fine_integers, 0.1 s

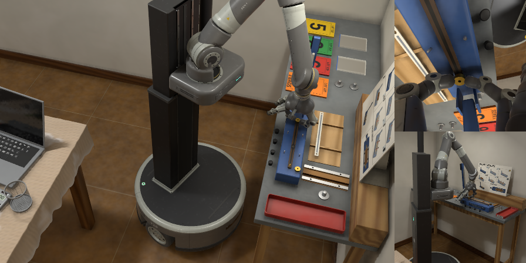R 434 161 71, -1 17 -99, -100 -3 1, 16, tips 0 -22 158, 30 118 163, 0 17 159, -30 116 163. Base. Camera 921 -1196 1495, -40 54 -74, 79 61 2
43408,16107,7099,-21700,20990,1942,1564,0,-2167,15752,3034,11802,16262,0,1728,15883,-3035,11639,16334,0,0,0

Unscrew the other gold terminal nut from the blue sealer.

43302,16000,7187,-26411,15277,2334,45,0,-1278,15358,3034,11002,16862,0,564,15297,-3034,10839,16834,-4,2,1
